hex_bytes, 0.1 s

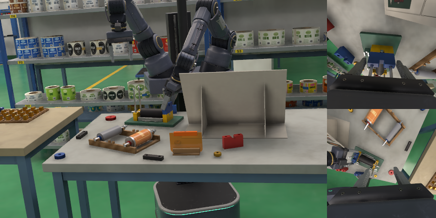R -202 243 1815, 0 100 0, -99 0 -16, 70. L -16 472 1846, -41 89 18, -40 0 -92, 88. Base. Camera 565, -2 26 97, 100 8 0

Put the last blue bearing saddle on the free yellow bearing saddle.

7A677E87C8027AE81C5E28237D773B81380F82632B800800800
